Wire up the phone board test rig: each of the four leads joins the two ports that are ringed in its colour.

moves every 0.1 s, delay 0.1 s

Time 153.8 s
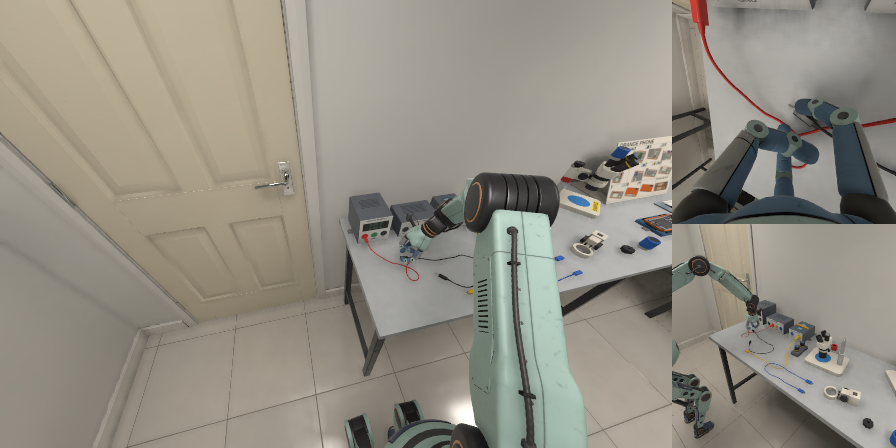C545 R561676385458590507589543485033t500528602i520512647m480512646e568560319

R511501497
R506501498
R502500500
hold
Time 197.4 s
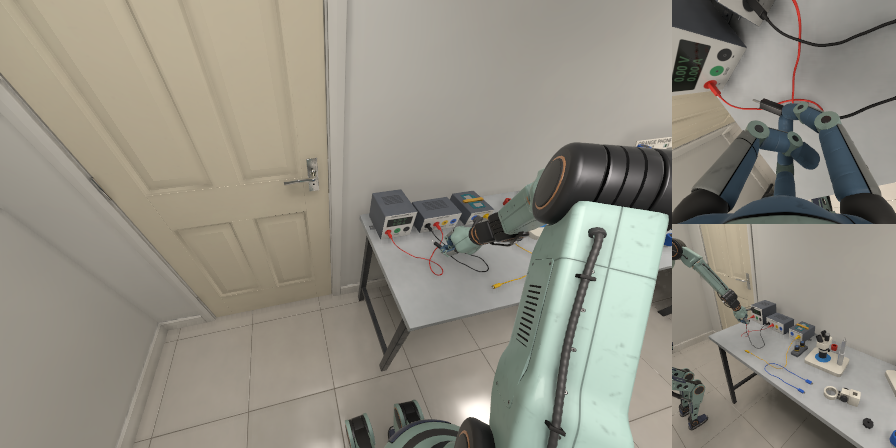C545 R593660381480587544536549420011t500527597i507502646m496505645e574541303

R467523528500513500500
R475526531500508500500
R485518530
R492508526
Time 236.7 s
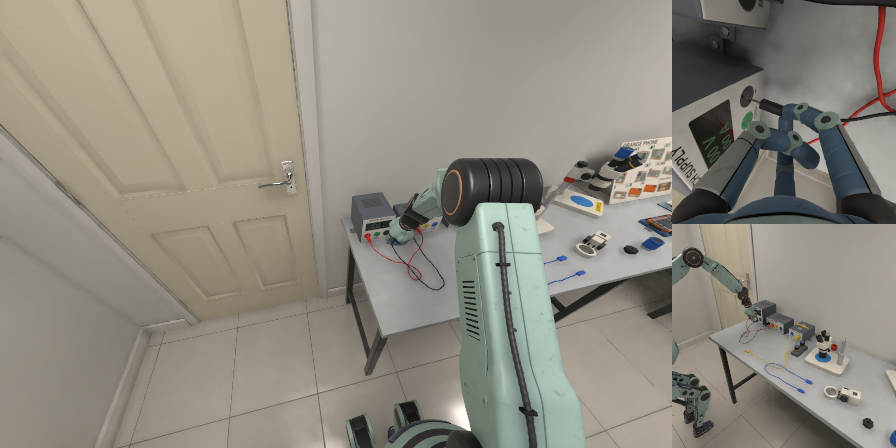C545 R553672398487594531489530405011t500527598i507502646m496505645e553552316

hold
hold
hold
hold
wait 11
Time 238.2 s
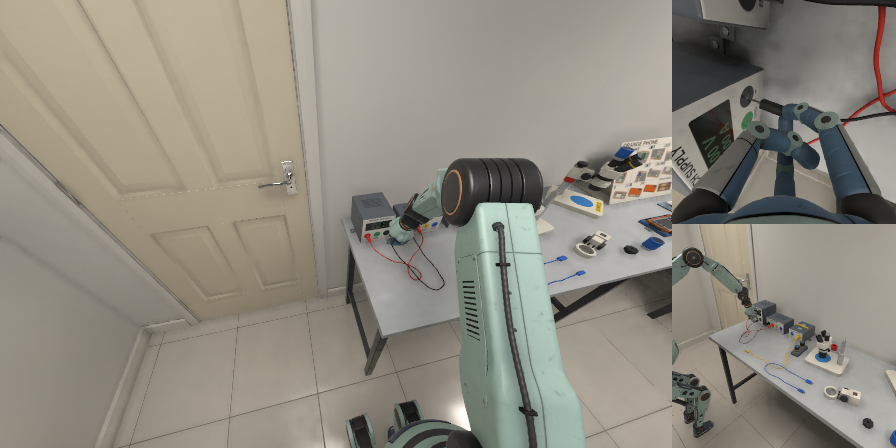C545 R553672398487594531489530405011t500527597i507502646m496505645e553552316

hold
hold
hold
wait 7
R501500502
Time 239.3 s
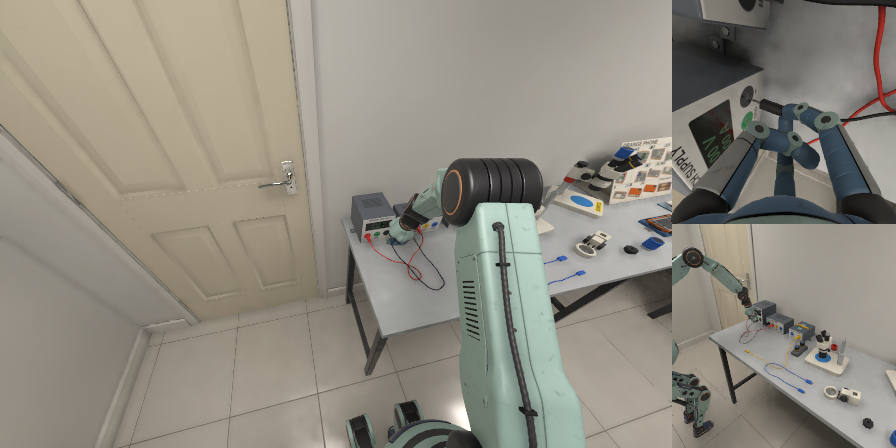C545 R553672398487594531489530405011t500527597i507502646m496505645e553552316

R501500503
R500501504
R499501504
R499500504
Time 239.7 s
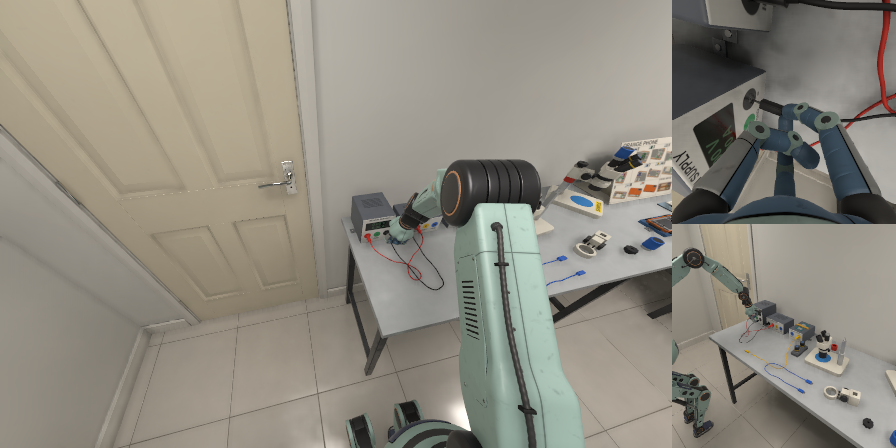C545 R553672399487594531489529405011t500527598i507502646m496505645e553553317

R499499505
hold
hold
hold
hold
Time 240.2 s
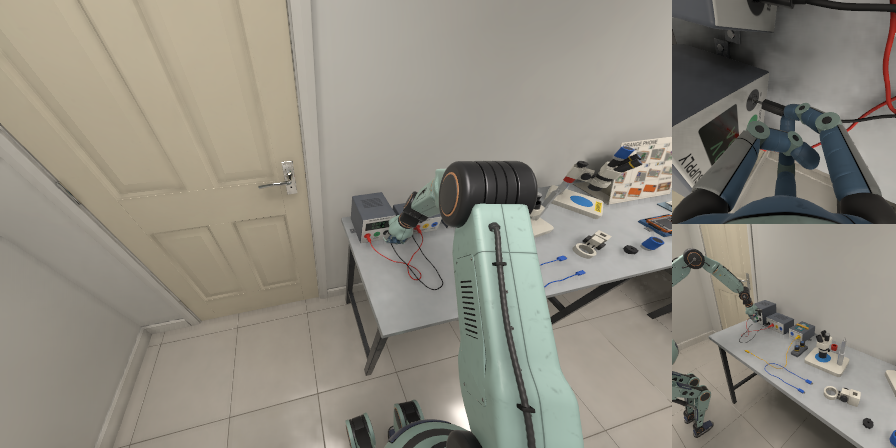C545 R553672401487594530489529405013t500527597i507505647m496507646e553554318

hold
hold
hold
hold
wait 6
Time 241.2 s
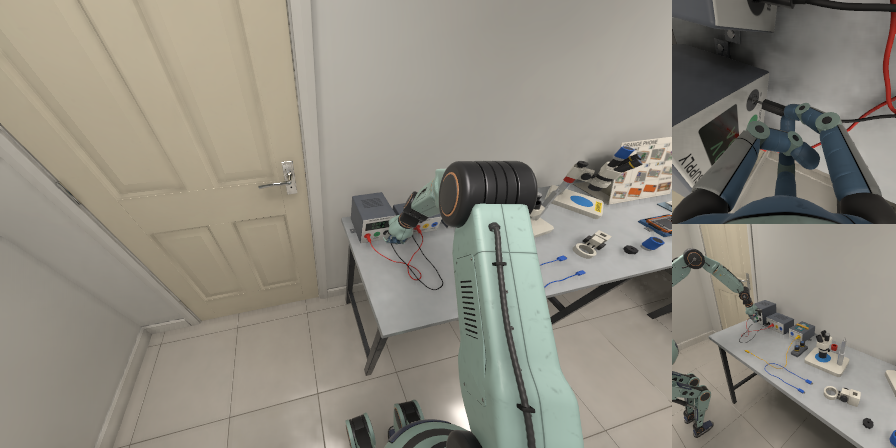C545 R553672401487594530489529405013t500527597i507505647m496508646e553554318

hold
hold
hold
hold
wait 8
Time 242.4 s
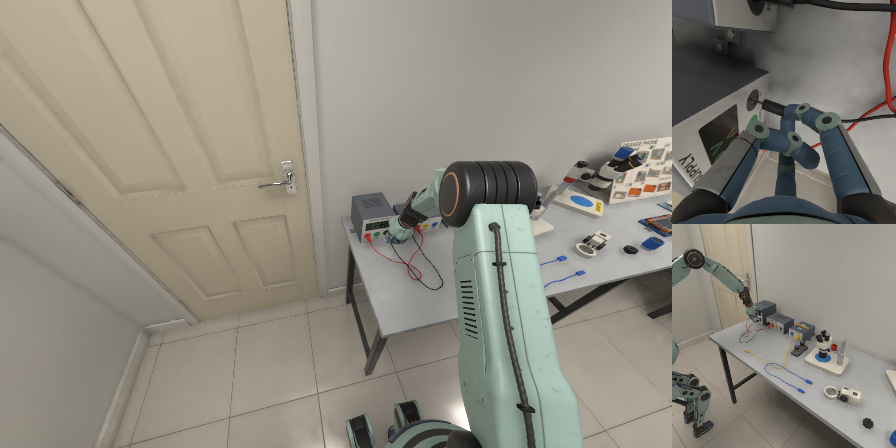C545 R553672401487594530489529405013t500527597i507505647m496508646e553554318

hold
hold
hold
R501499499
R502499496
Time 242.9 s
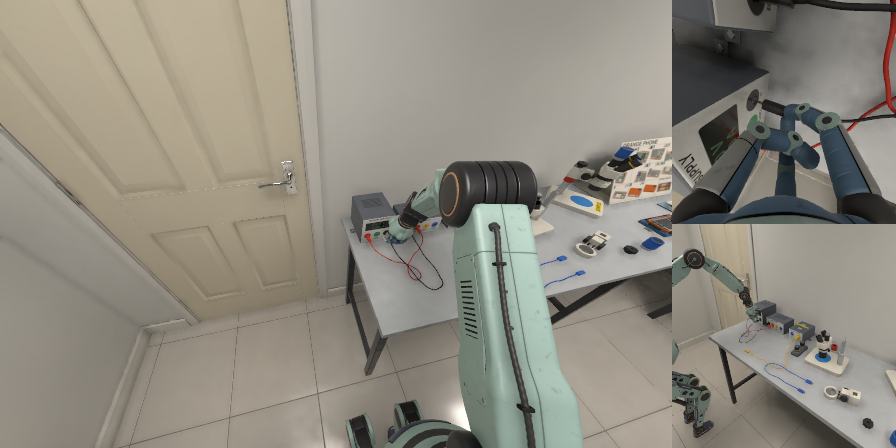C545 R553672401487594531489529405013t500527597i507504647m496507646e553554318

hold
hold
hold
hold
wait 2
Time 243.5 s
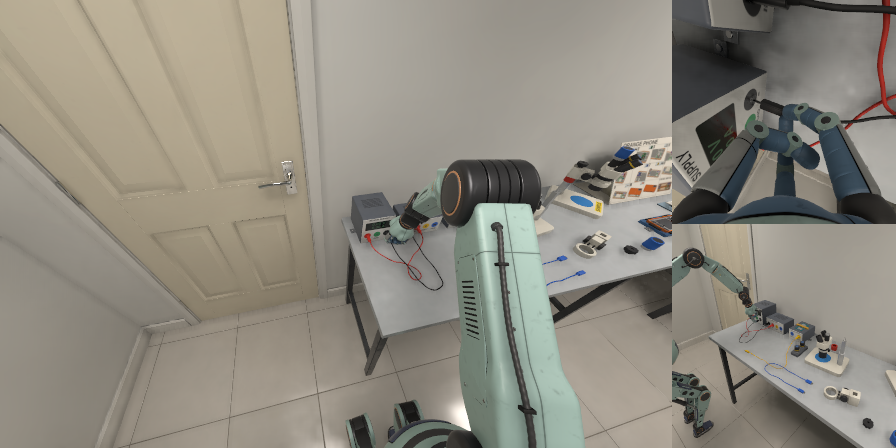C545 R553672400487594531489530405012t500527597i507503646m495506645e553553317

hold
hold
hold
hold
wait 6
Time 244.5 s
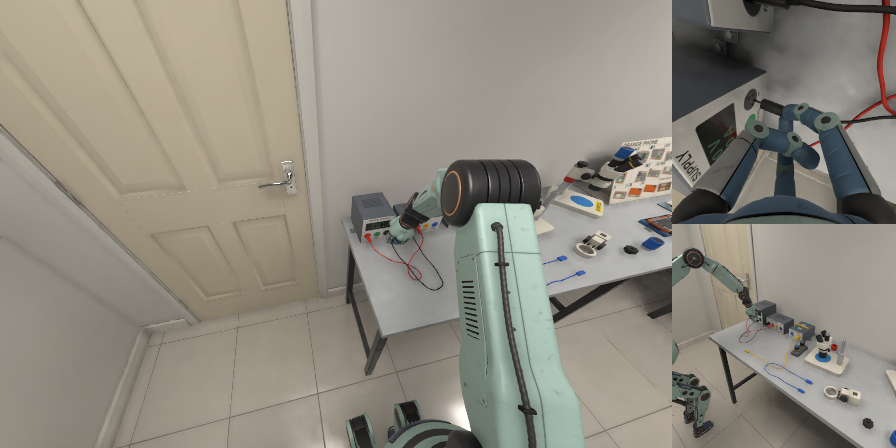C545 R553672400487594531489530405012t500527597i507503646m495506645e553553317

hold
hold
hold
hold
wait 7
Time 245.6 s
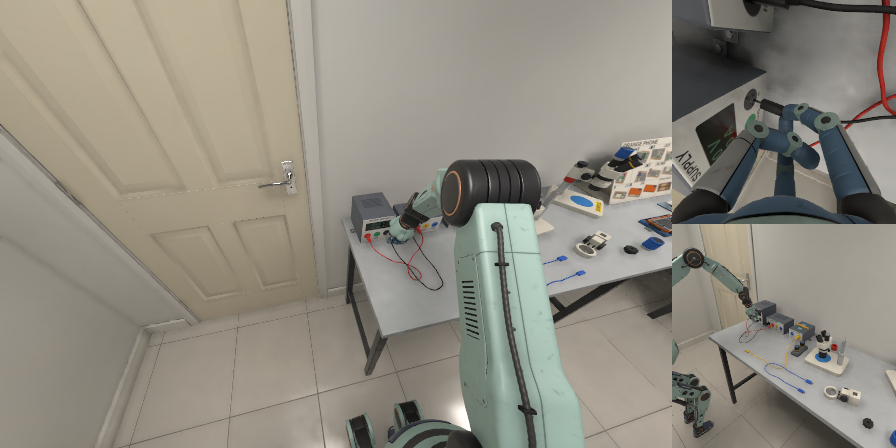C545 R553672400487594531489530405011t500527597i507503646m495506645e553553317

hold
hold
hold
hold
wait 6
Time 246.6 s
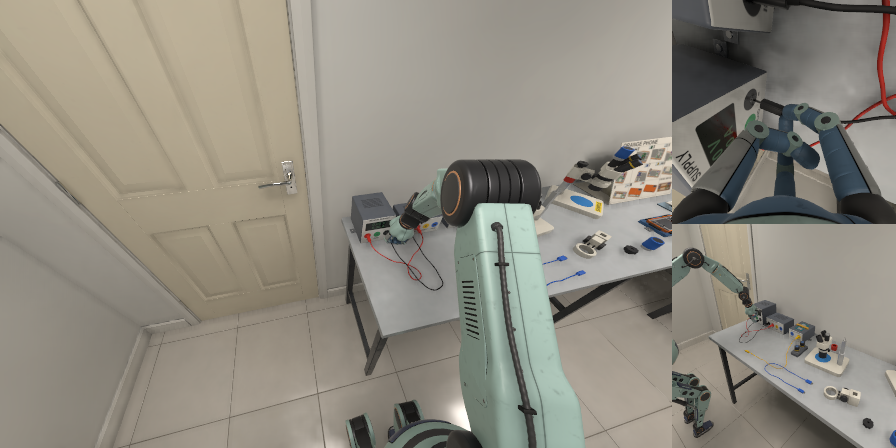C545 R553672400487594531489530405011t500527597i507503646m495505645e553553317

hold
R500499500
hold
R499499501
hold
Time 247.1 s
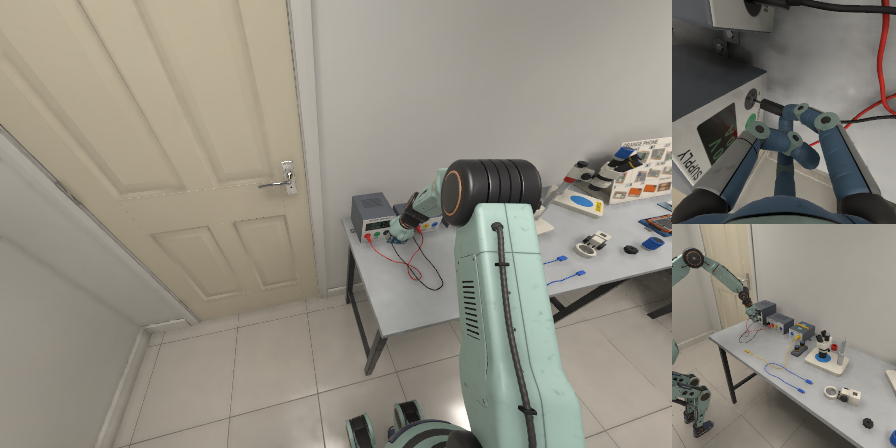C545 R553672400487594531489530405011t500527597i507503646m495505645e553553317

R500500502
R500500504
hold
hold
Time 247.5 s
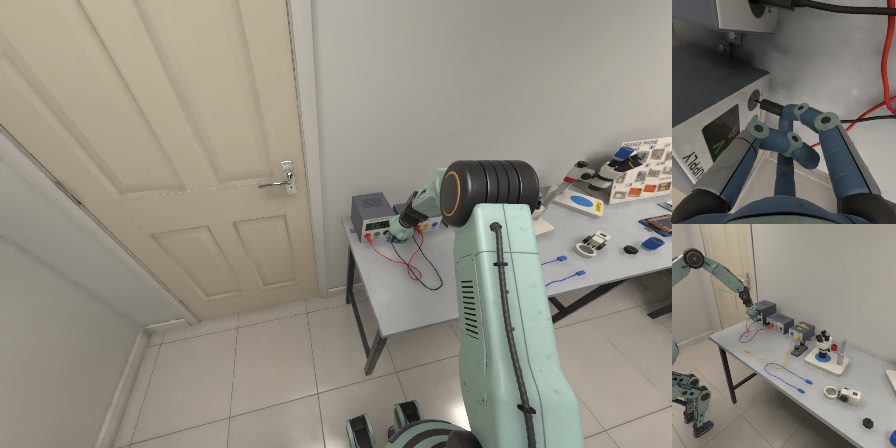C545 R553672401487594531489529405011t500527597i507503646m495505645e553553317

hold
hold
hold
hold
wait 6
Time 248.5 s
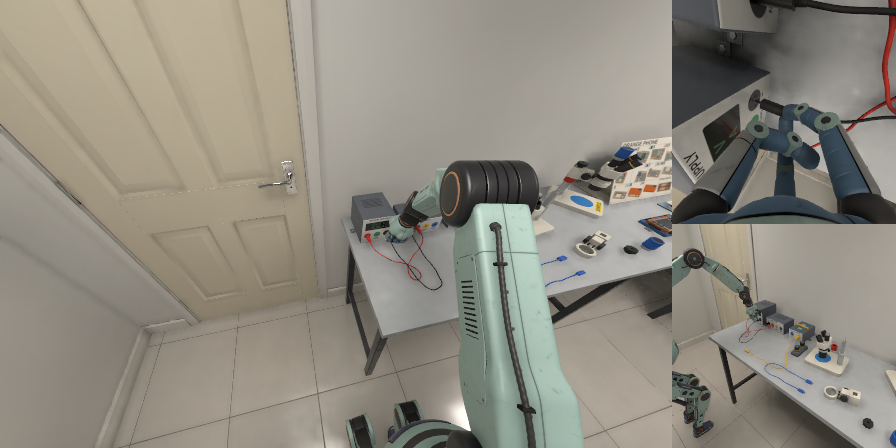C545 R553672401487594531489530405011t500527597i507503646m495506645e553553317

hold
hold
hold
hold
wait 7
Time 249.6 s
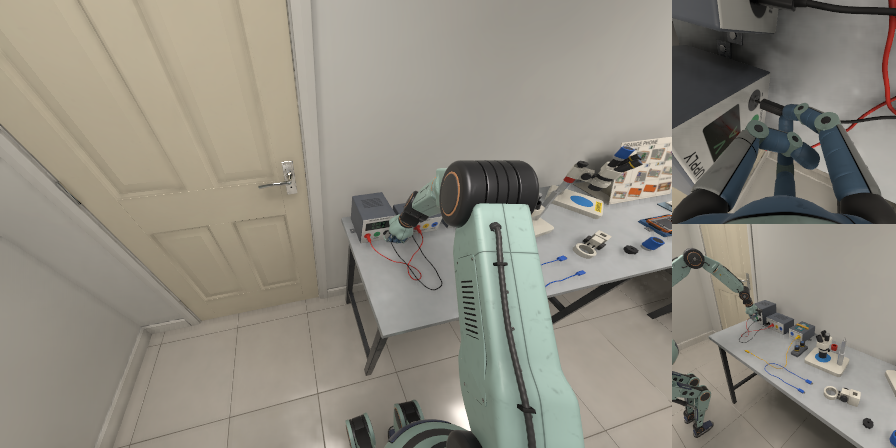C545 R553672401487594531489530405011t500527597i507503646m495506645e553553317

hold
hold
hold
hold
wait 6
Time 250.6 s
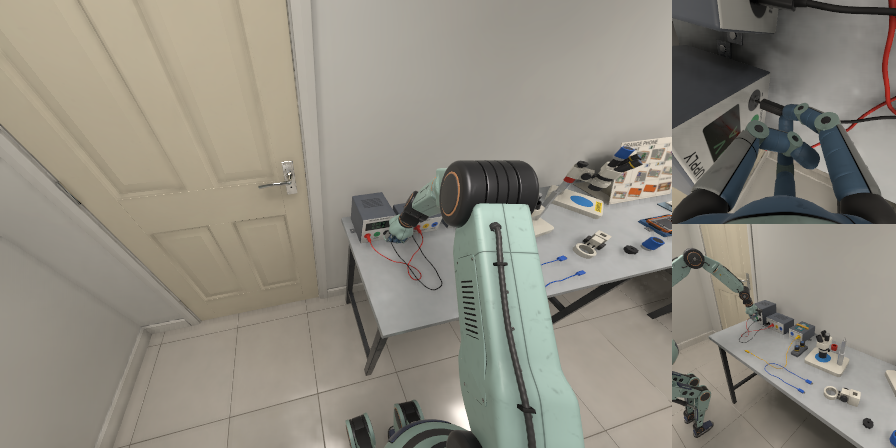C545 R553672401487594531489530405011t500527597i507503646m495505645e553553317

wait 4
R499500502
R499500504
R499500504500496500500
R499500503500491500500
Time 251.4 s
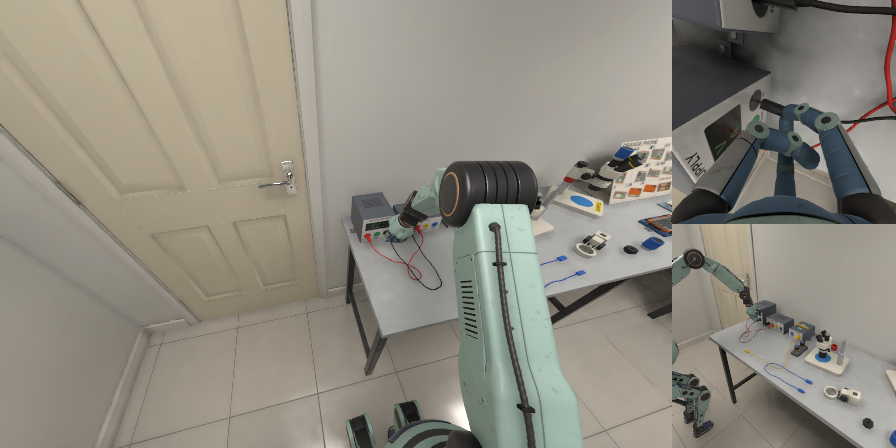C545 R553672401487594531489529405012t500527597i507504646m496506646e553554318

R500500503500489500500
R500500502500488500500
R500500502501488500500
R500500502501490500500
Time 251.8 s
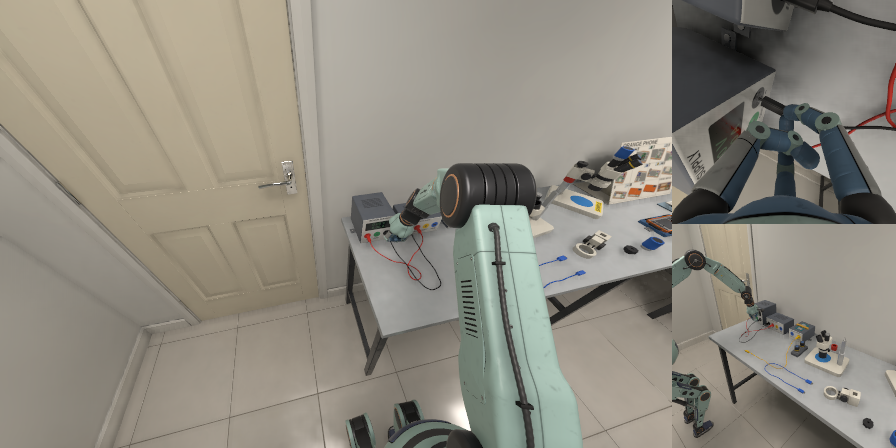C545 R553672402484594529501529404012t500527597i507504646m495506646e555555318

R500500501500494500500
R500500501
hold
hold
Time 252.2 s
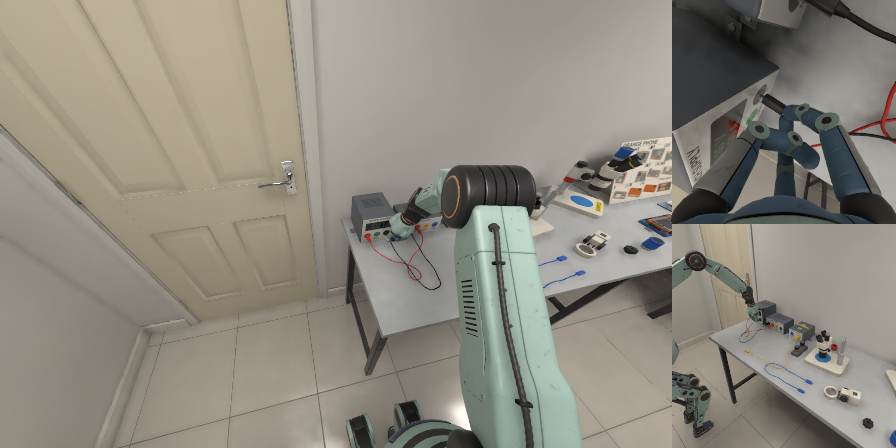C545 R552672402480594527512529405012t500527597i507504646m495506646e555556319

R499500504
R499500506
Rt500501502
Ri490495494m508494495
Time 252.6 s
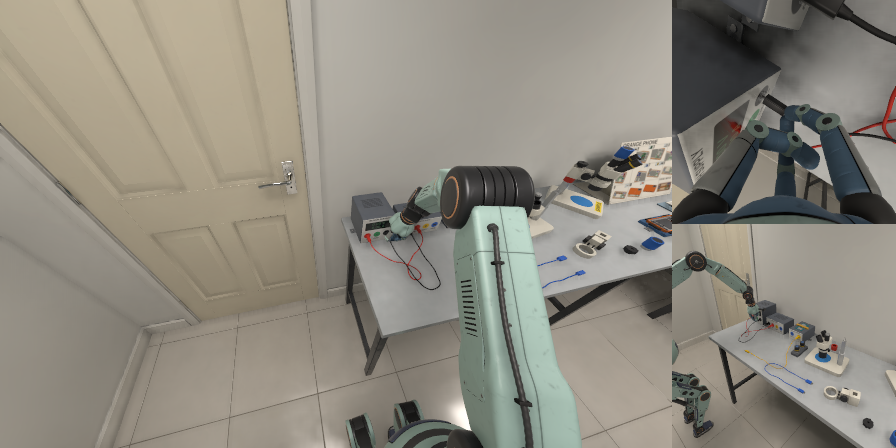C545 R552672403480594526512529405014t500527597i506506647m495507646e555557319

Rt500500499
hold
Rt500499500
Rt500500501
R499502502
Rt500501501
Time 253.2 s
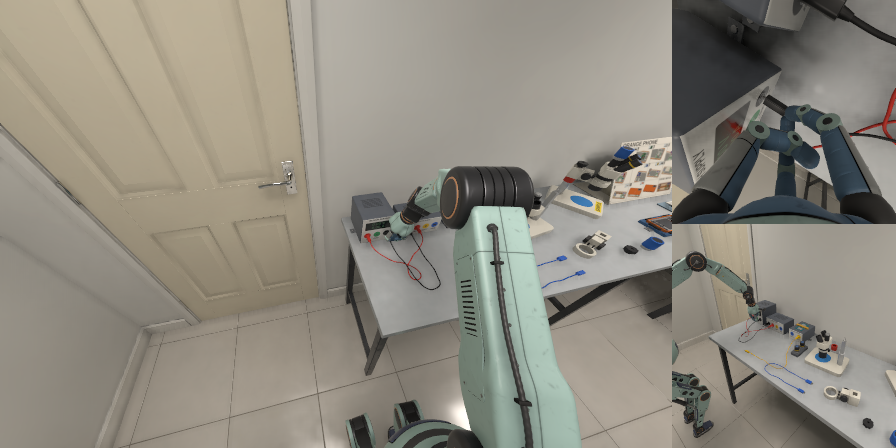C545 R552672403480594526512529405014t500527598i506507647m495508646e555557319

Rt500501502
Rt500501502
hold
Rt500500501i497495497m502493497
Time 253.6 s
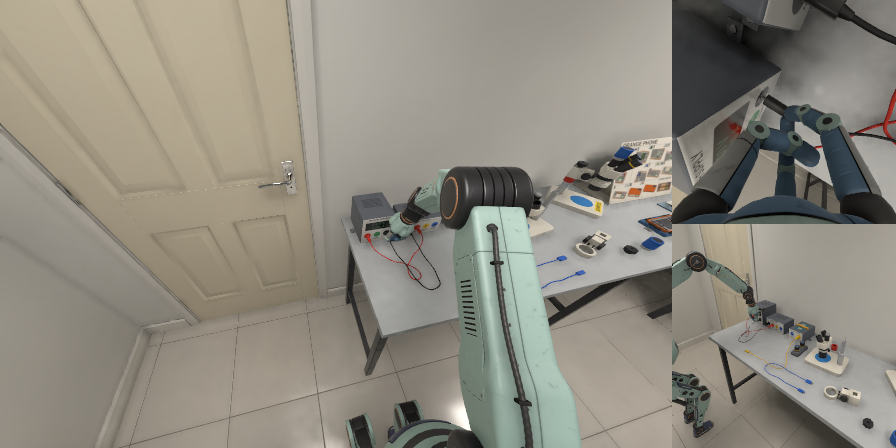C545 R552672403480594526512529405015t500528600i506506647m495508646e555557320

Rt500499499i495491495m503488495
Rt500499498i494489493m504485493
Ri492487492m506484492
Ri490488491m508485491
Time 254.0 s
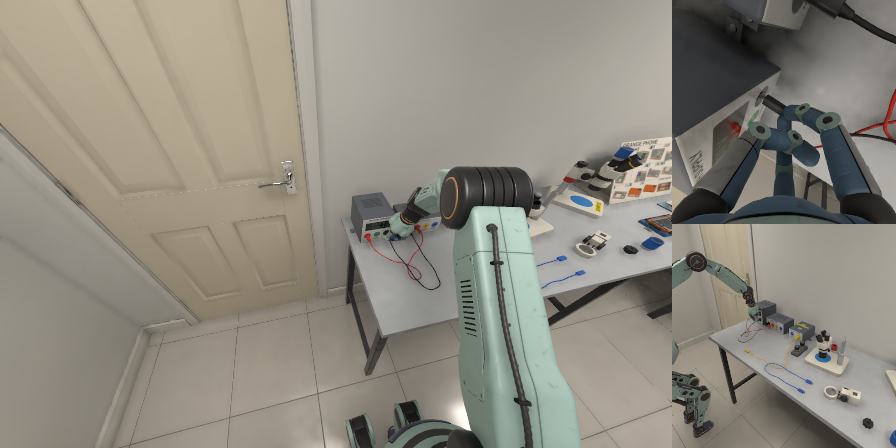C545 R552672403480594526512529405012t500527600i507504645m494503645e555557320

Rm509488492
R500500505
hold
hold
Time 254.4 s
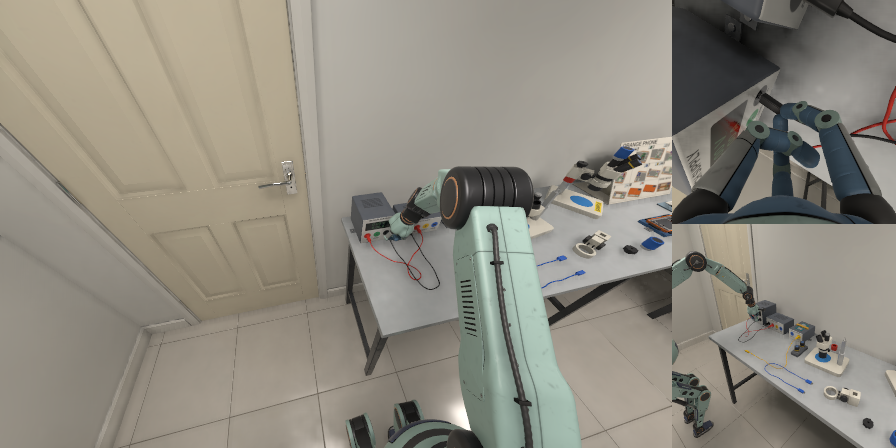C545 R552672403480594526512529405011t500527599i507500644m493499644e555557320

hold
R499500505
hold
R499501505501500500500
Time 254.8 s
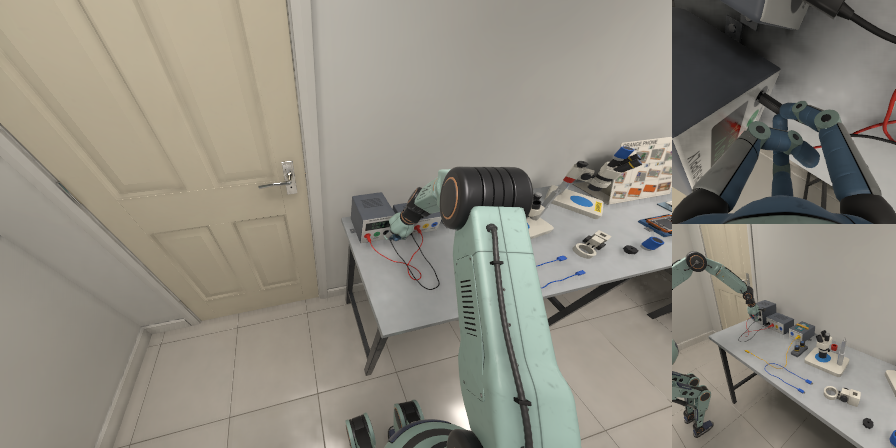C545 R552672403480594526512529405012t500527599i508499644m494498644e555557320

hold
R500500505
hold
R500500504i496504500m503504501
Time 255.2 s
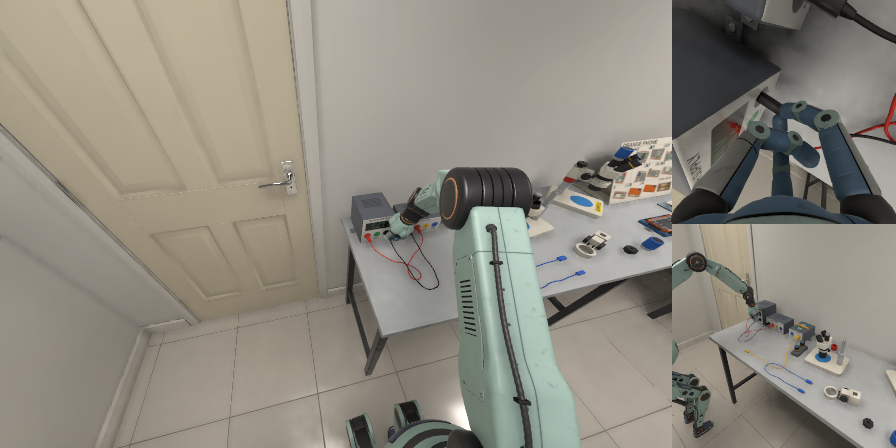C545 R552673403480594526512529405012t500527599i508499644m494498644e555558320

R500500502i498502500m502503500
R501501498t500500501m502501500
R501501494i498498498
R501501493m501498499
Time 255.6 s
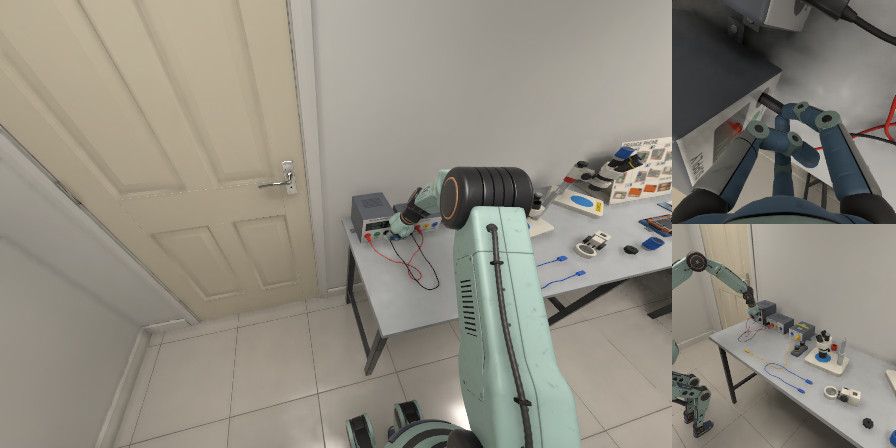C545 R552672403480594527512530405011t500527599i508501645m494501645e555557319

R501500496t500500498i498501499m501501499
Rt500499499
Rt500499498m501501500
hold
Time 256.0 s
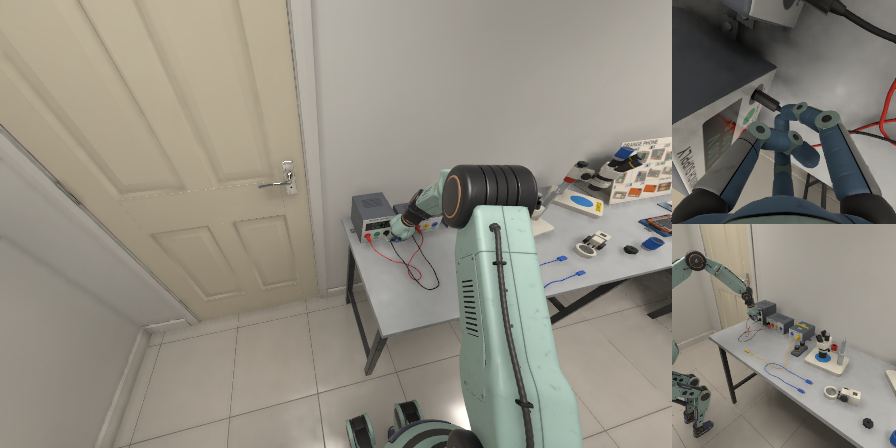C545 R553672401480594527512530405010t500527598i506501644m494501644e556556319

Rt500500499
Rt500501500i503505502m498504502
Rt500501501i504505502m497505501
Rt500501502i504505502m497504501
Ri503502501m496503501
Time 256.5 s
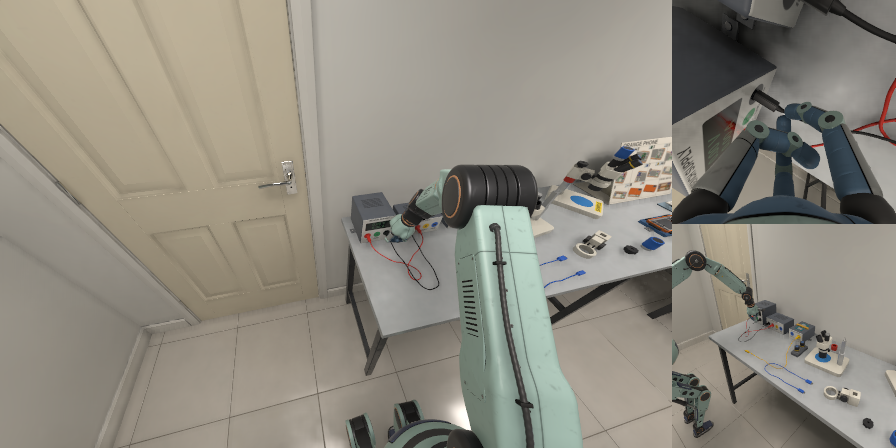C545 R553672401480594527512530405016t500527598i510505646m492505646e556556319

hold
Rt500499499
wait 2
Rt500500499
hold
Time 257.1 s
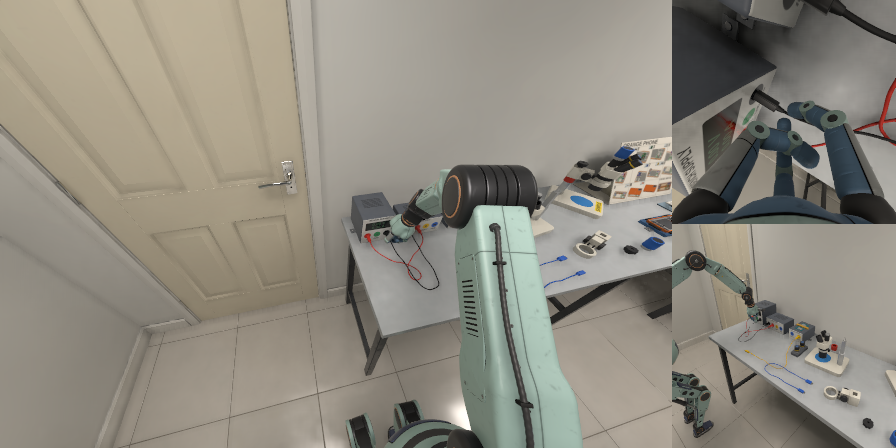C545 R553672401480594527512530405019t500527598i512507647m489507647e556556319

hold
R505490491t500500501
R511480482500497500500t500501502
R523474474502487499500t500501502
R535473468503476498500t500501502
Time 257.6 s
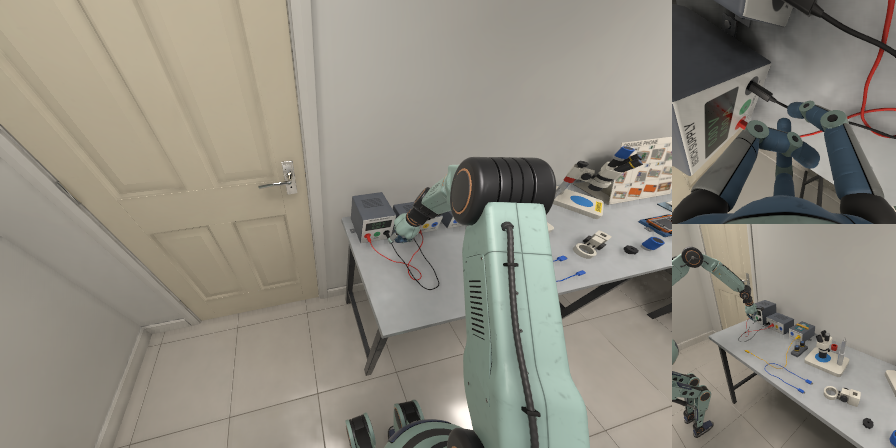C545 R556667396479594527517530406020t500527599i512507647m489507647e557551316

R543477468503470498500
R547483470503469499500t500499499
R550488471503468499500t500499500
R552490472503468499500t500499499
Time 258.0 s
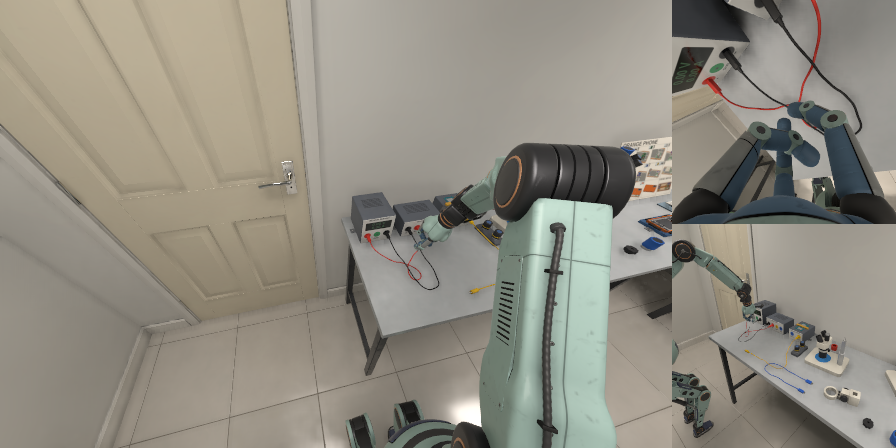C545 R575658382471593521555534424020t500527599i512507647m489507647e566543308

R553493473503468500500t500500498
R553497475503469501500t500500498
R554500475503468501500
R555502475504468501500t500500501
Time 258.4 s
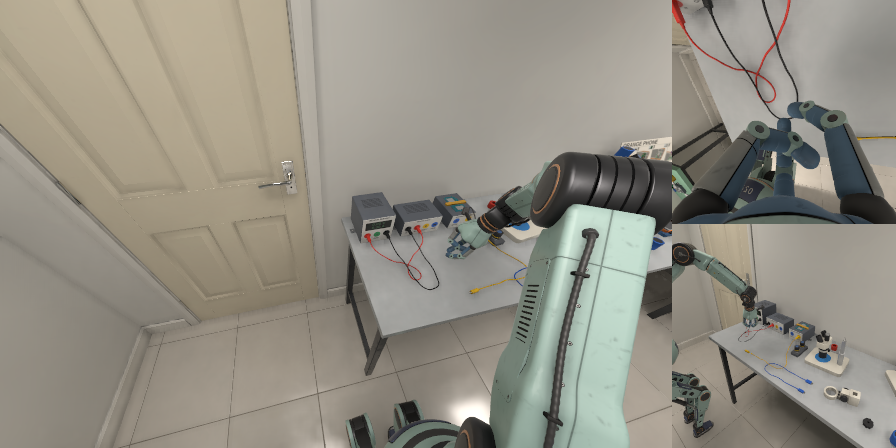C545 R598655370463592510583538459020t500527598i512507647m489507647e579545305

R554506476504468501500
R553510477503468502500t500501502
R551517478502469502500t500500501
R547524479502471502500t500499499
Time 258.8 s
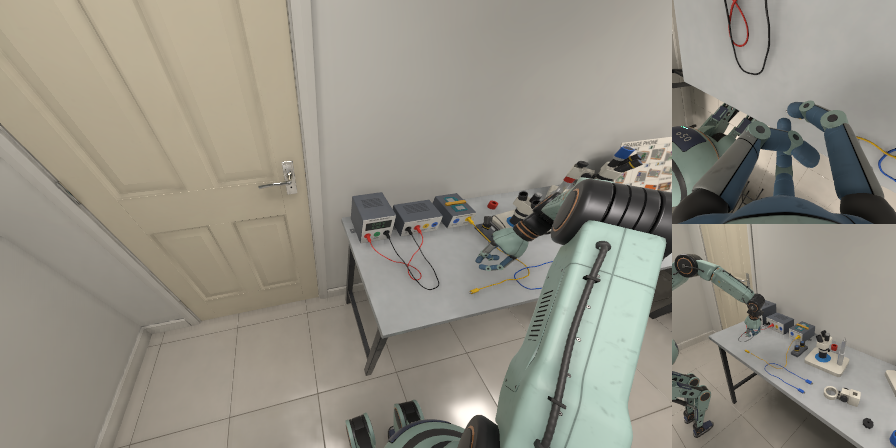C545 R622658359459591496591541504020t500528599i512507647m489507647e594556305

R531528484502482501500t500499499
R516528489501493500500t500499499
R505516496t500500499
R501506499
